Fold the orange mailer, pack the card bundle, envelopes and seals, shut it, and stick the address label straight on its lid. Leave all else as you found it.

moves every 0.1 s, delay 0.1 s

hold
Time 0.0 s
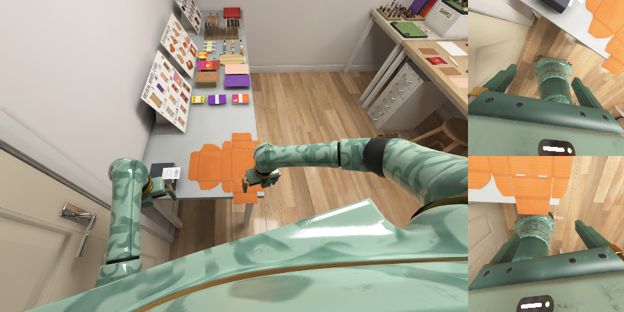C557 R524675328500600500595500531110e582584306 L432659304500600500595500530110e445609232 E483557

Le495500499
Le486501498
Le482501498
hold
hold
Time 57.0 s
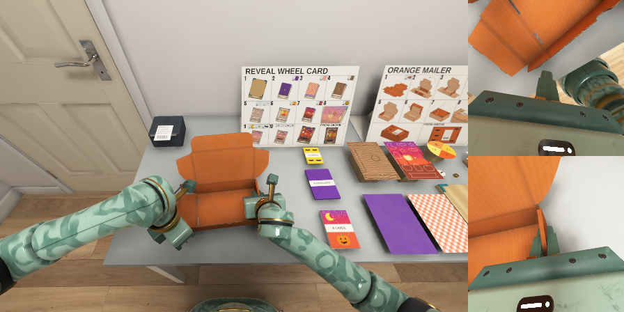C551 R517642326490568572599500514006e581610243 L465633286508600501572495431000e395591258 E500551

L495518513499489497500
L496508514499485496500
L495503514499482495500
L496501514498482495500
L500501515498482497500
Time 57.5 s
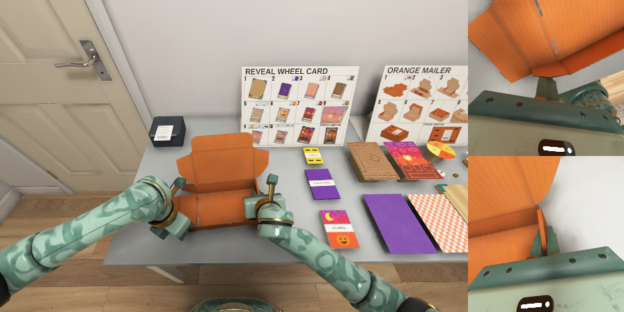C551 R517642326490568573599500514006e581610243 L462641293514599501586488450000e394593253 E500551

L504501517498481498500
L508500518497481499500
R500503501502500500500 L511500517497482499500
L517500515497482500500
L521500511497481500500
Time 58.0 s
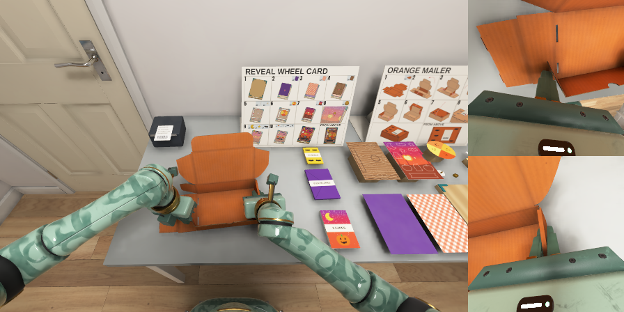C551 R517642326491568572599500513006e581610243 L465641301517598502597483482000e398594257 E500551

L524499504497482500500
L525500498498484499500e521510504
L525500491499489499500
L522498487499494500500
L513487493
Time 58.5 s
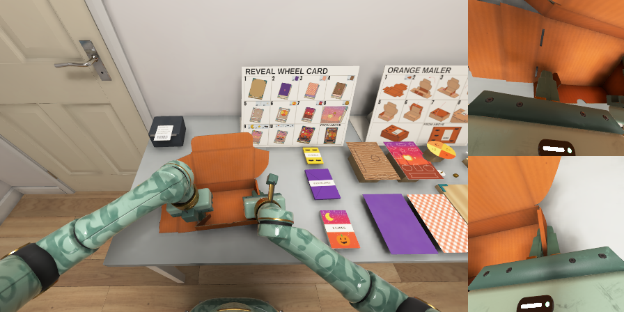C551 R517642326490568572599500513006e581610243 L476641302517598502598482511000e408598261 E500551

L501475502500500499500
L485472510501500495500
L473475516503499491500
L463485519504499488500e465492477
L458494521505499485500e465495466
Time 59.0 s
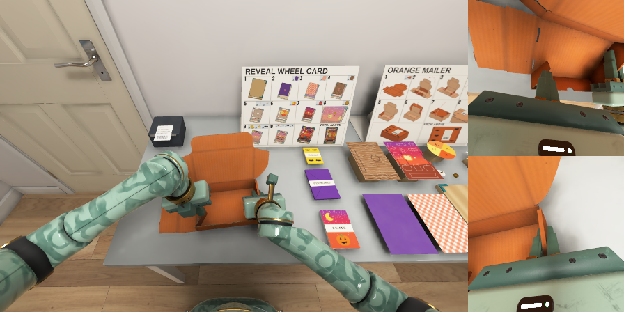C551 R517642326490568572599500514006e581610243 L474630304523597505596476514000e403595262 E500551

L455500524506499484500e468494463
L457503526505499484500e476494470
L467511531502501484500
L477520537499503483500
L487525541496504484500
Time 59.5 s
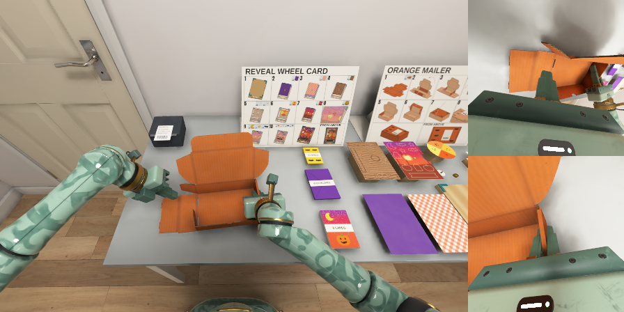C551 R517642326490568572599500514006e581610243 L453630317549586512586450511000e390592248 E500551

L494527540495505486500
L508522530496504490500
L519517518498502494500
L518510497
L511504479501499501500
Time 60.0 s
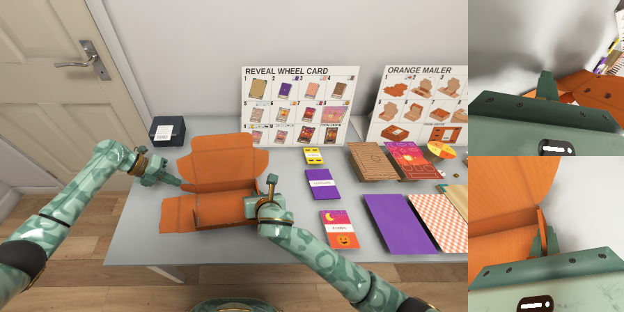C551 R517642326490569572599500514006e581610243 L453642334568573503573432510000e402595261 E500551

L505500471503497505500e488508468
L504500471505496507500e488507466
L507500475506495510500e491506469
L512501477507494513500
L518501480507494514500
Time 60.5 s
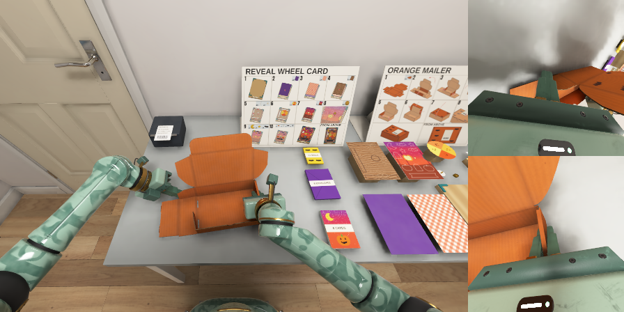C551 R517642325489569571599500516006e582610243 L456643322560579512579439510000e398598247 E500551

L523501483507495514500
L525502488507495514500
L521501494507495515500
R500502501 L521498498507496516500
L522497501508497516500
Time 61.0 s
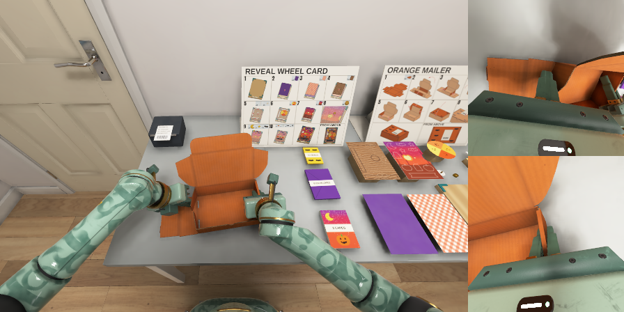C551 R517642326489569572599500515007e581610243 L465643315535589528591461512000e402603242 E500551

L522497506507497515500
L522496511506498513500
L519497517503499508500
L514496518
L508490510496501501500
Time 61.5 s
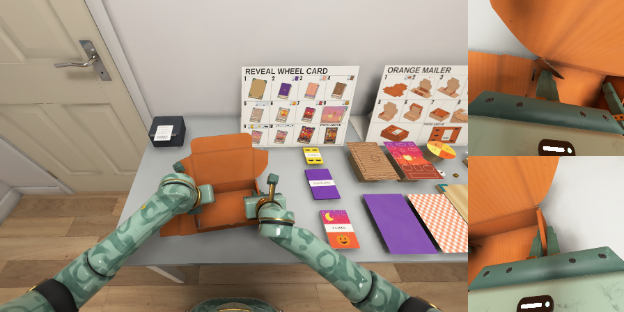C551 R517642326490568572599500514006e581610243 L475641319512591539597482513000e418608249 E500551

L503483499491502501500
L500476493486502500500
L496472489483502500500
L480478487485502502500e498494514
L462487485488502504500e465486513
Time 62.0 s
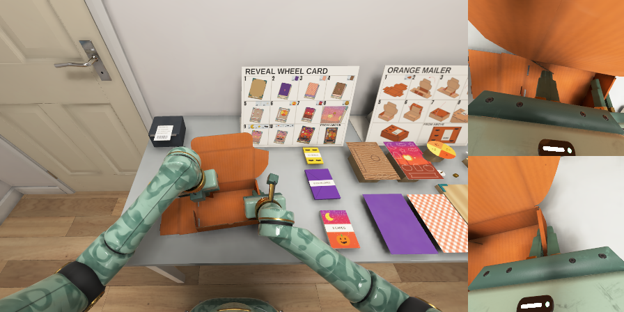C551 R517642326490568572599500514006e581610243 L477632319512597522598485514000e427607256 E500551

L450496484491501505500e442478509
L446499483492501505500
L446501483493501505500
L447504483493500504500
L452514485494500504500e473493478
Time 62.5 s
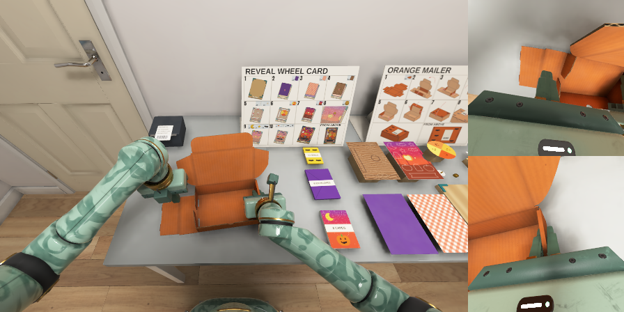C551 R517642326490568572599500514006e581610243 L454629311504600507599495513000e404598257 E500551

L460524487495500505500e486502475
L476533492496500504500e501510478
L489535497498500503500e511512483
L497529499e513511488
L501520499
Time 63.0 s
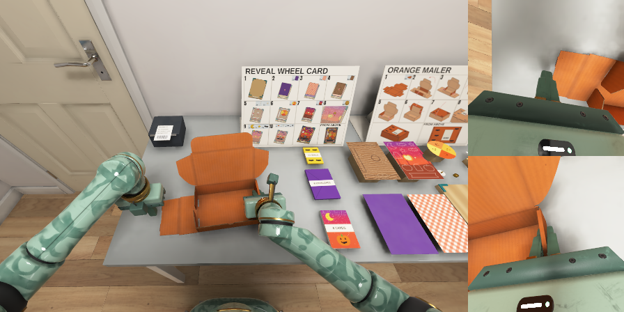C551 R518642326490568572599499514006e581610243 L437641305498600499599502514000e399600246 E500551

L501511500
hold
hold
L504503497500499501500
L507502495500498501500
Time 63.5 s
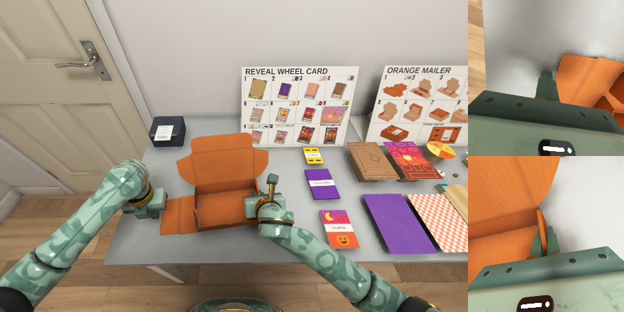C551 R517642326490568573599499514006e581610243 L437646306498600500599502513000e401601245 E500551

L510502495
L511502496
L509502498
L506501499
L505499500
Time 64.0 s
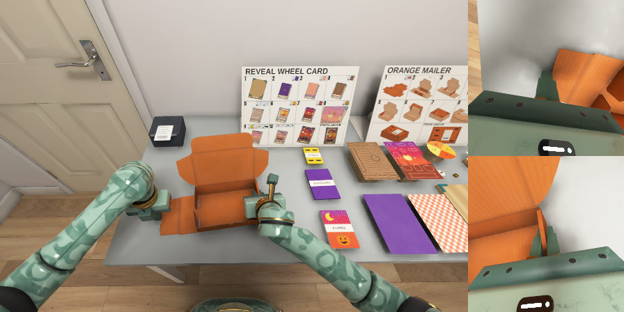C551 R518642326490568572599499514006e581610243 L440645304496600500599504515000e402602245 E500551

L505497500500500497500
L505495500500500494500
L505494499501500490500
L505493499502500486500
L506492500502500483500
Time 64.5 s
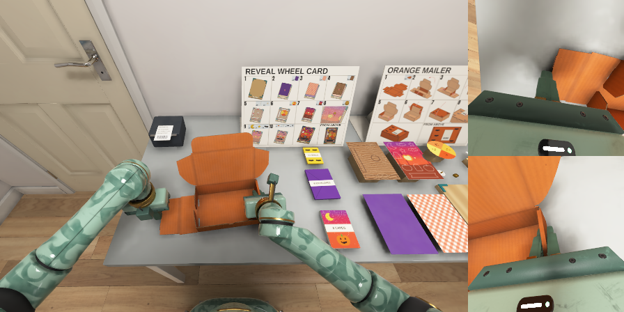C551 R518642326490568572599499514006e581610243 L440644304502600500599498515000e401601244 E500551

L507492500502500481500
L508492500502500481500e498502483
L509493500502500481500e501504483
L509493500502500481500e503504484
L510495500503500481500
